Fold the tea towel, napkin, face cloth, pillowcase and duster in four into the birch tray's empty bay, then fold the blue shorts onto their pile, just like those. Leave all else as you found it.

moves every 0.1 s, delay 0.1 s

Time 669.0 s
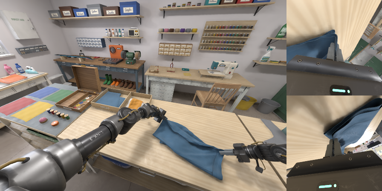C535 R628672322439572533432474431003e650579250 L554672394565571527552433553003e478595325

hold
hold
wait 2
R500499500e501498501 Le495497505
Re502499500 L500499500e491497509
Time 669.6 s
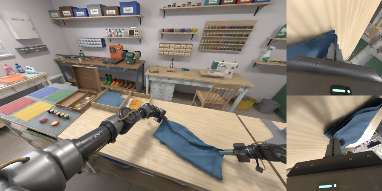C535 R628672322439572533432474431003e650579250 L554672394565571527552433553003e478595325

Re503502498 Le488497511
Re504505496 Le488499511
Re504506495 Le488499511
Re504507495 Le488500511
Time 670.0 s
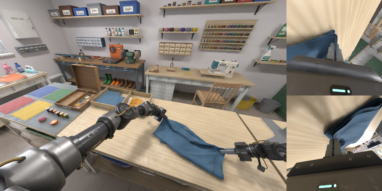C535 R628668322439572533432475431003e651575249 L554668394565571527552433553003e474590329

Re504508494 Le489501510
Re504508494 Le490502509
Re503509494 Le491503508
Re503509494 Le492503507
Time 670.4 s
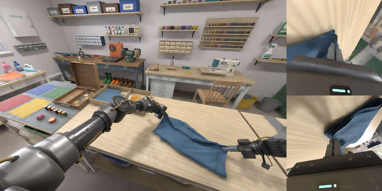C535 R628659322439572533432475431003e653570246 L554659394565571527552433553003e470582333

Re503510494 Le493504506
Re502510495 Le493504505
Re502510495 Le494504505
Re502510495 Le494504504
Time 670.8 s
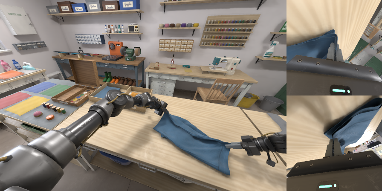C535 R628651322439572533432475431003e654566244 L554651394565571527552433553003e467575335

Re502509495 Le495505503
R500500500e501507497 Le496504502
Re500505499 L499501500e498503502
Re501503499 Le499502501
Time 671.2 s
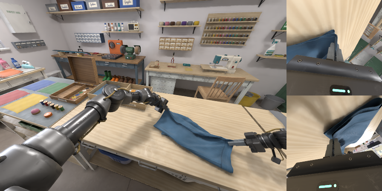C535 R628644322439572533432475431003e655562242 L554643394565571527552433553003e465570336

hold
hold
hold
hold
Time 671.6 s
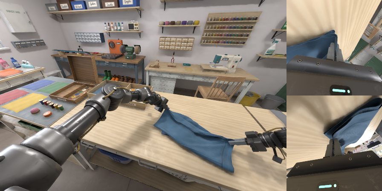C535 R628642322439572533432474431003e655561241 L554642394565571527552433553003e464569337

R499500498 L500500498 B501500500
R499500496 L499500496 B503500500
R498500494 L499500494 B506500500
R498500492 L498500492 B509500500
R497501490 L497501490 B511500500
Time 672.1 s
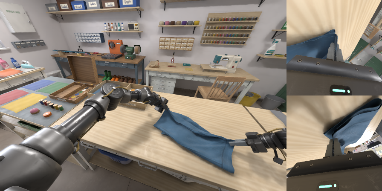C535 R628642321439572533432475431003e655561240 L554642393565571527552433553003e463568337

R497501487 L496501488 B512500500
R496500485 L497500486 B514500500
R496499484 L496499484 B515500500
R496500484 L496499484 B516500500
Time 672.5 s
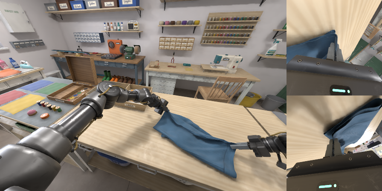C535 R626642315439572533432475431003e657561234 L552642388565571527552433553003e458566339

R496501484 L496501484 B516500500
R496500483 L496500484 B516500500
R496499484 L496500484 B515500500
R497499484 L496499484 B514500500
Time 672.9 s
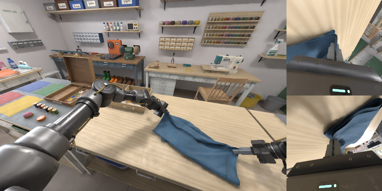C535 R625642309439572533432475431003e658561227 L551642381565571527552433553003e453565340

R497500485 L496500486 B514500500
R497500488 L497501488 B512500500
R497500491 L498500490 B510500500
R498499493 L498500492 B507500500
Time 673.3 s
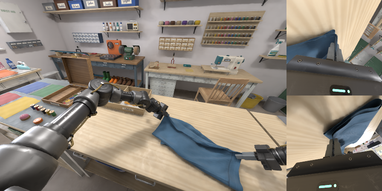C535 R624643304439572533432475431003e659562223 L549642376565571527552433553003e451564340

R499499494 L498499494 B505500500
R499499496
hold
hold
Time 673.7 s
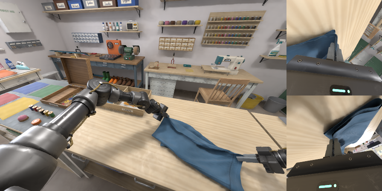C535 R623642302439572533432475431003e659562220 L549642374565571527552433553003e450564340

R500500500
hold
hold
R500499500
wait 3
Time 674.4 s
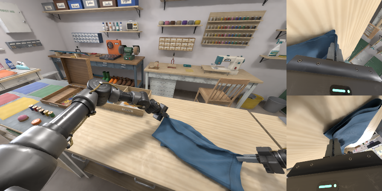C535 R623642302439572533432474431003e659562220 L549642374565571527552433553003e450564340

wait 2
Le495508500
Le491521500
Le488528499
Le491532498
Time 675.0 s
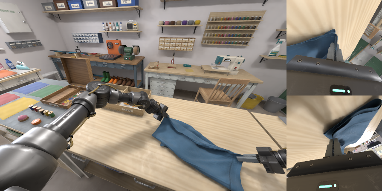C535 R623642302439572533432474431003e659562221 L549642374565571527552433553003e448567340

Le492533496
Le495534495
Le496535493
L500500500e499534492
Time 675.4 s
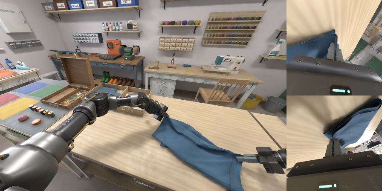C535 R623642302439572533432474431003e659562221 L549642374565572527552433553003e445580339

Le501534490
Le503533489
Le506532488
Le508531487
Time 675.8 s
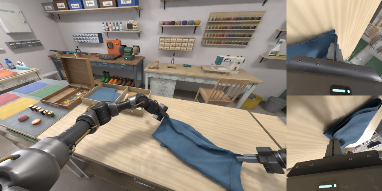C535 R623642301439572533432474431003e659562220 L549642374565572526552433553003e445594335

Le511530486
Le513529485
Le515527484
Le516525483
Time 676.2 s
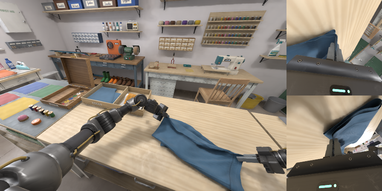C535 R623642301439572533432474431003e659562220 L549642374565572526552433553003e449605329

Le518524482
Le520522482
Le522520481
Le523518480
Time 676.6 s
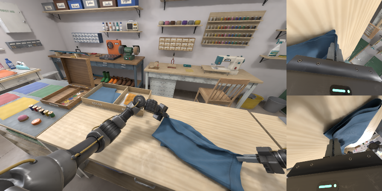C535 R623642302439572533432474431003e659562220 L549642374565571526552433553003e456615323

L500499500e524516480
Le525514480
Le526512480
R500500500499500501500 L500500501499500502500e524504486
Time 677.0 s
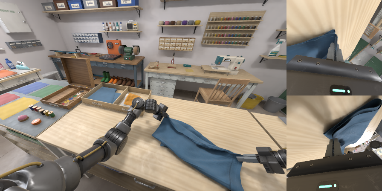C535 R623642302439572533432474431003e659562220 L549642374565571526552433553003e465621315

R500500500498500502500 L500500501495500505500e520489500
R500501501497500503500 L501500502492499508500
R500501502496500503500 L501500502491499509500
R500501502495500504500 L501500502490500509500
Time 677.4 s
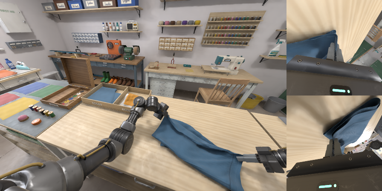C535 R623643302437571531433471432003e659562222 L549643374559578521557441558003e473618313

R500501501495500504500 L500499502490500509500
R500501501496501504500 L500499501490500509500
R500501501496501503500 L500499501491500509500
R500500501496500503500 L500499501491500509500
